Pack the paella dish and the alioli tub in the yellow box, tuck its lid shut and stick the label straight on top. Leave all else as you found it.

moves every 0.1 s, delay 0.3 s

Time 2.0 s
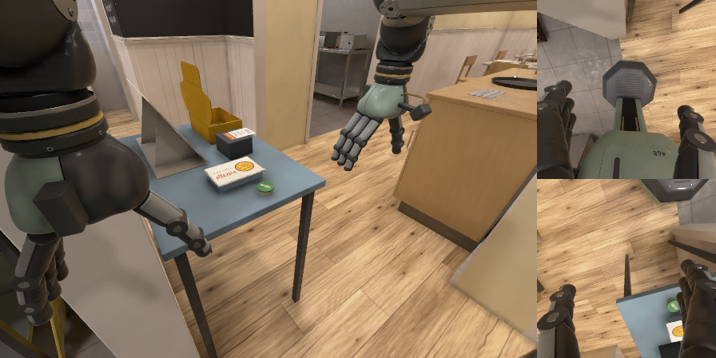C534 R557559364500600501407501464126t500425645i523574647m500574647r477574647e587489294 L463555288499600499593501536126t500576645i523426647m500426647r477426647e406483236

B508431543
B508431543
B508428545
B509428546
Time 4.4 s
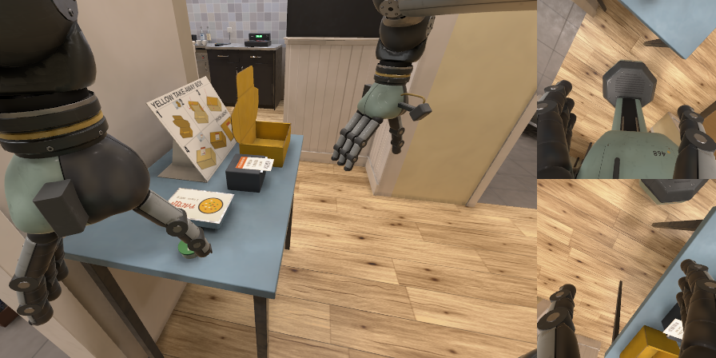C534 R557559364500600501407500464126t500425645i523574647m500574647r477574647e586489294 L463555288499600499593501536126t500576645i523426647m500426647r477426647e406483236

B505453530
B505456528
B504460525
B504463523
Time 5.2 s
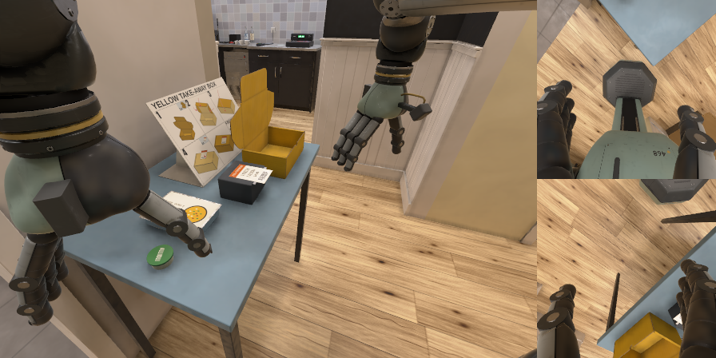C534 R557559364500600501407500464126t500425645i523574647m500574647r477574647e587489294 L463555288499600499593501536126t500576645i523426647m500426647r477426647e406483236

B501481512
B501485510
B501489507
B501492505
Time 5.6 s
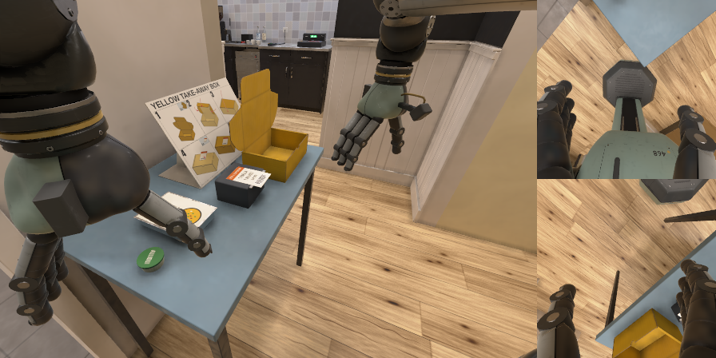C534 R557559364500600501407500464126t500425645i523574647m500574647r477574647e586489293 L463555288499600499593501536126t500576645i523426647m500426647r477426647e406483236

hold
hold
hold
hold
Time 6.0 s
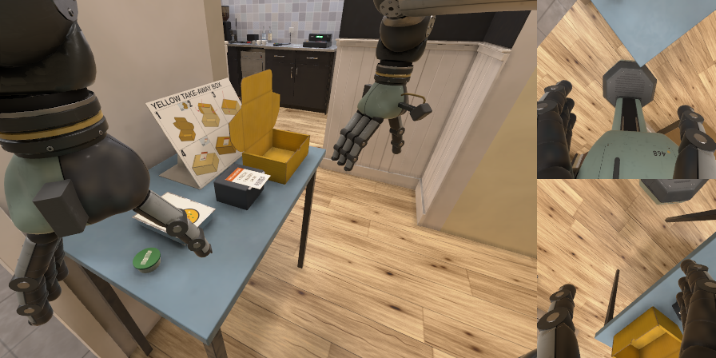C534 R557559364500600501407500464126t500425645i523574647m500574647r477574647e587489294 L463555288499600499593501536126t500576645i523426647m500426647r477426647e406483235

hold
hold
R500498499 L500499499
R500495499e500495500 L500495499e500495500
R500490499e500490500 L500491499e500490500
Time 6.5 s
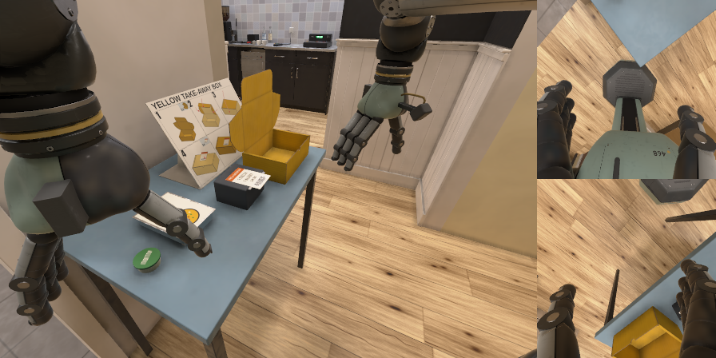C534 R557559364500600501407500464126t500425645i523574647m500574647r477574647e587489294 L463555288499600499593501536126t500576645i523426647m500426647r477426647e407483236

R500486498e501486501 L500487499e499486501
R500483498e501483501 L500483498e499483501
R500479499e499479500 L500478499e500479500
R500475499e497477499 L500475499e502477498
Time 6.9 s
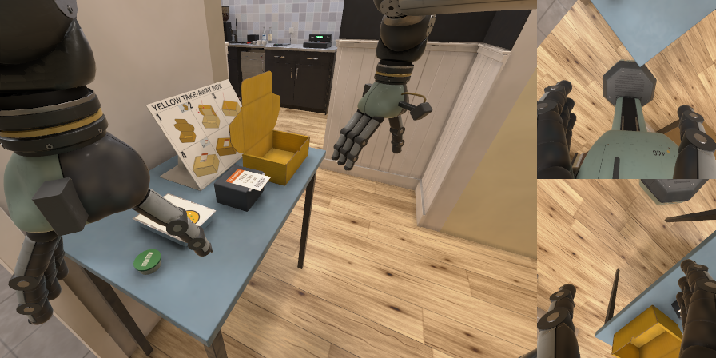C534 R557559364500600501407501464126t500425645i523574647m500574647r477574647e587489294 L463555288499600499593501536126t500576645i523426647m500426647r477426647e407483236

R500475499e497477499 L500475499e502478498
R500476499e498478500 L500477498e501479499
R500479499e499479501 L500480498e500479500
R500480499e500480501 L500480499e500479500
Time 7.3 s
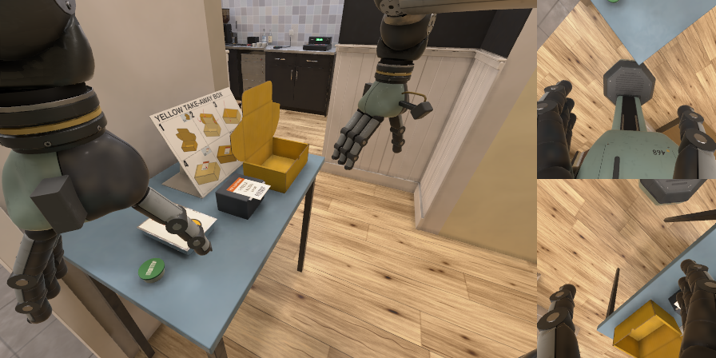C534 R557558364500600501407501464126t500425645i523574647m500574647r477574647e586487293 L464554288499600499594501535126t500576645i523426647m500426647r477426647e407482235

R500480499e500480500 L499480499e500480500
R500480499e500480500 L500480499e500480500
R500480499e500480500 L500480498e500480500
R500480499e500480501 L500481499e500480501
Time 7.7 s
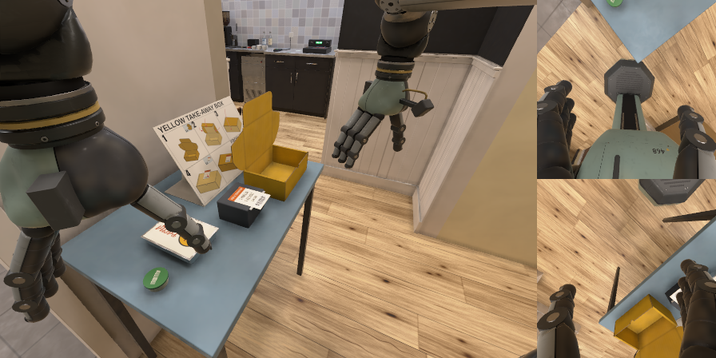C534 R557557364500600501407500464126t500425645i523574647m500574647r477574647e586488293 L463553288499600499593501536126t500576645i523426647m500426647r477426647e407483235

R500479499e500479500 L500480499e500479500
R500480498e500480500 L500481499e500480500
R500480498e500480500 L500480498e500480500
R500480499e500480500 L500480498e500481500
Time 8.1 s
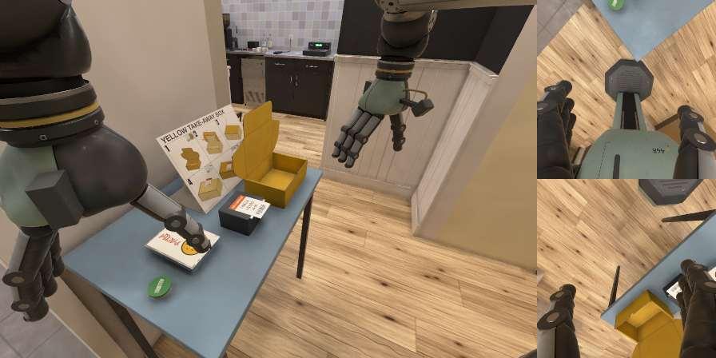C534 R557558364500600501407501464126t500425645i523574647m500574647r477574647e586487294 L464554288499600499593501536126t500576645i523426647m500426647r477426647e407482235

R500480499e500480501 L500480499e500480500
R500479499e500480501 L500480499e500480500
R500480499e500480501 L500481499e500480501
R499480499e500480500 L500481499e499480501
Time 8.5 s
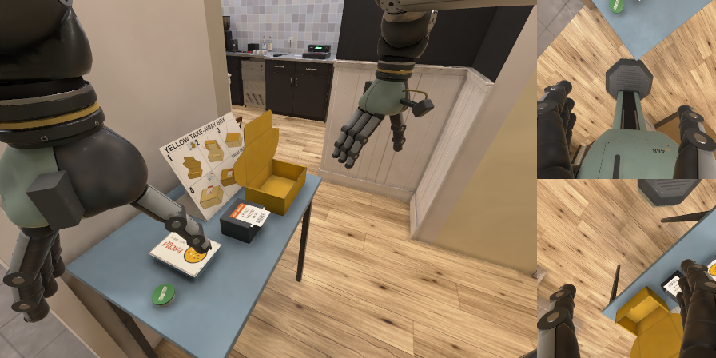C534 R557557364500600501407500464126t500425645i523574647m500574647r477574647e586487293 L464553288499600499593501536126t500576645i523426647m500426647r477426647e407482235

R499479498e499479500 L499479498e500479500
R500479498e500479500 L499479498e500479500
R500480498e500480500 L500480498e500480500
R500480499e499480500 L500480499e500480500
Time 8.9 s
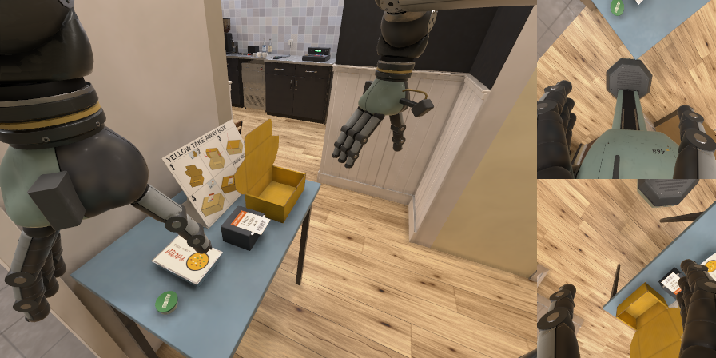C534 R557558364500600501407500464126t500425645i523574647m500574647r477574647e586487293 L464554288499600499593501535126t500576645i523426647m500426647r477426647e407481235

R500481499e500480501 L500481499e500480501
R500479499e500479501 L500480499e500479500
R500479499e500480501 L500480499e500479500
R500481498e501480501 L500482498e499480502
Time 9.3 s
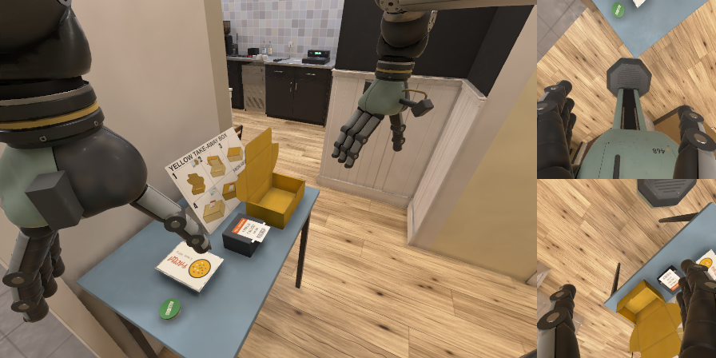C534 R557557364500600501407501464126t500425645i523574647m500574647r477574647e586487293 L463553288499600499593501536126t500576645i523426647m500426647r477426647e407482235

R500487498e504483502 L500487498e497483504
R500491499e503489501 L500491499e498488502
R500495499e500495500 L500495499e500495500
L500498499
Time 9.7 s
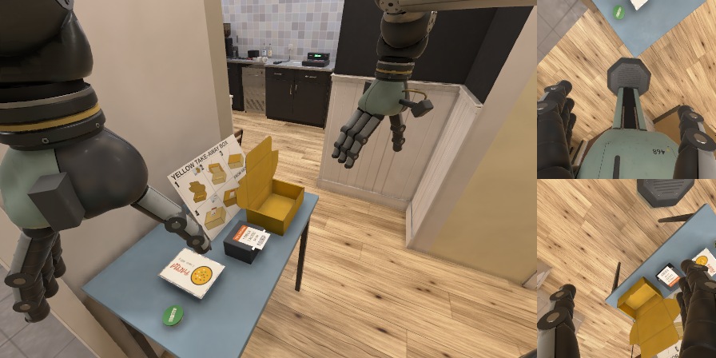C534 R557558364500600501407501464126t500425645i523574647m500574647r477574647e587487294 L463555288499600499593501536126t500576645i523426647m500426647r477426647e407482236

hold
hold
hold
hold
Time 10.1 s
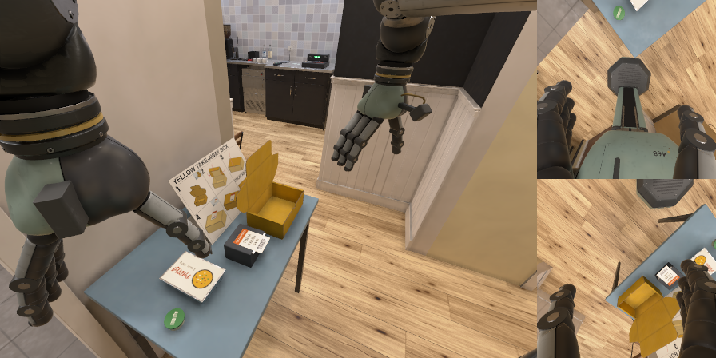C534 R557559364500600501407500464126t500425645i523574647m500574647r477574647e587489294 L463555288499600499593501536126t500576645i523426647m500426647r477426647e407483236

R500500499
R500502498500499501500
R499505498499498502500
R499507498498497503500
R499510499498496504500e505503502
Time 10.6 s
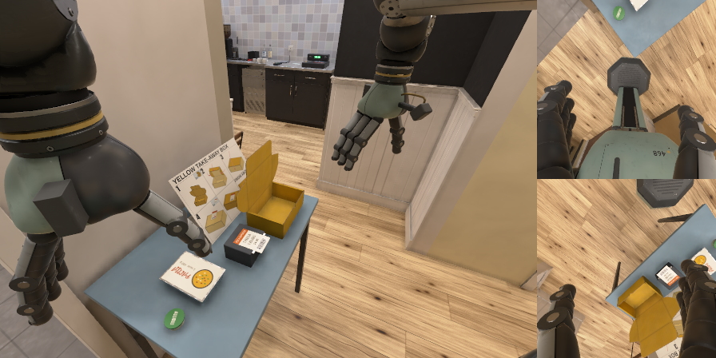C534 R557560364499600500407500463126t500425645i523574647m500574647r477574647e587489294 L464555288499600499593501536126t500576645i523426647m500426647r477426647e407483236

R498514498497494506500e508504501
R497516496497493508500e510507502
R496519495496491509500e513509502
R496521493496490510500e514511503
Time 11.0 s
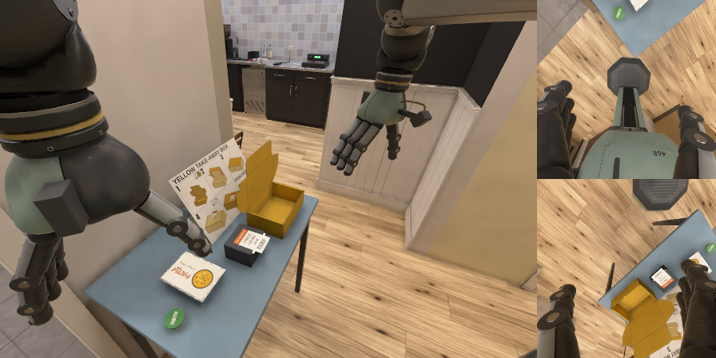C534 R556564363494600497410493458126t500425645i523574647m500574647r477574647e590491295 L463555288499600499593501536126t500576645i523426647m500426647r477426647e407483236

R495523491495489512500e516512503
R493524489495489514500e518514503
R491525486495487516500e520516503
R490525483494486518500e521519503
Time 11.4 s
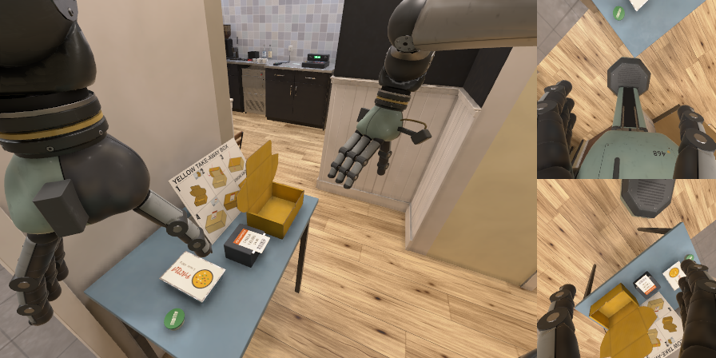C534 R554573361480597488419476446126t500425645i523574647m500574647r477574647e596495296 L463555288499600499593501535126t500576645i523426647m500426647r477426647e407483236

R489525480494486520500e522521503
R489524477495485522500e523523502
R488521473496484524500e524525500
R486518470496484526500e525528500
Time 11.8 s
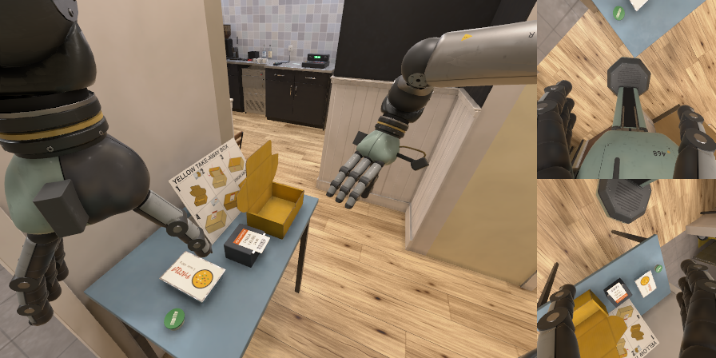C534 R548586353457585471445449434126t500425645i523574647m500574647r477574647e604503297 L463555288499600499593501536126t500576645i523426647m500426647r477426647e407483236

R486515467497485528500e525531499
R487512465497485531500e526534497
R489508465499487533500e526539495
R493507471501492532500e527542491
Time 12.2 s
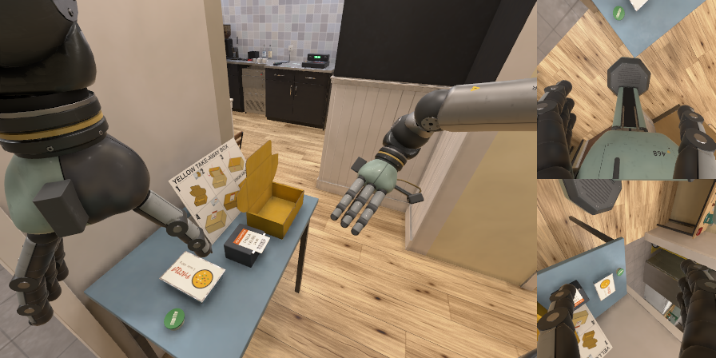C534 R542593339436561454487432428126t500425645i523574647m500574647r477574647e615515297 L463555288499600499593501536126t500576645i523426647m500426647r477426647e406483236

R497508484502499527500e526545489
R500513500502507521500e523548488
R501519513501513514500e520549487
R498525518499515510500e515552489
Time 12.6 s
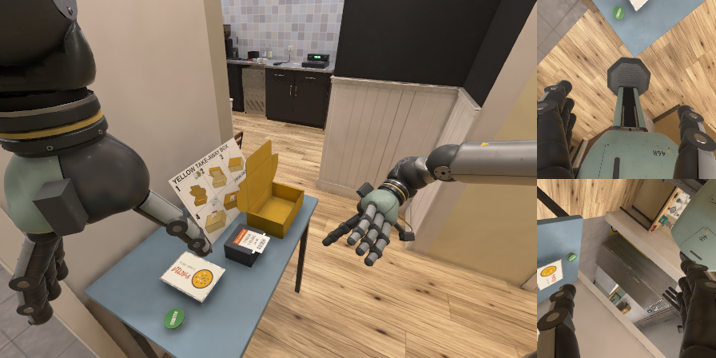C534 R539596330420530449523436427126t500425645i523574647m500574647r477574647e626532294 L463555288499600499593501535126t500576645i523426647m500426647r477426647e406483236

R491527518498513508500e509553495
R482529517497511508500
R474530515496508507500e494553508
R466530511496506506500e488551512
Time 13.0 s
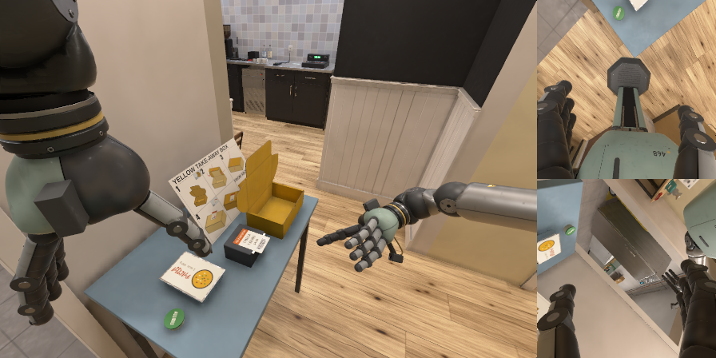C534 R537605337408517464518438424126t500425645i523574647m500574647r477574647e632555290 L463555288499600499593501535126t500576645i523426647m500426647r477426647e406483236

R455528508497503505500e481549517
R448527503496500504500e475545521
R441523499497498503500e469541527
R436520494498496501500e465533528
